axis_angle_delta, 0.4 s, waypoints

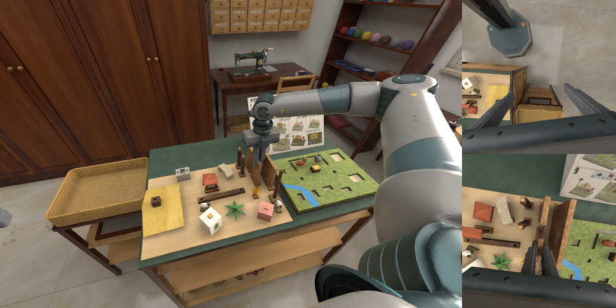R 563 -383 913, -1 0 -100, -21 -98 0, 11. L 462 317 1150, 0 0 -100, 0 100 0, 128. Base. Head -27 41. Camera 130 -38 1452, 67 -34 -66, -45 -89 0

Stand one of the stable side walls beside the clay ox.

right position: 0.0 -0.2 4.4; rotation: 0.00 -0.30 -0.95 0.5; gripper: 0.0
left position: 0.0 -0.1 0.0
base: 0.1 0.1 0.1
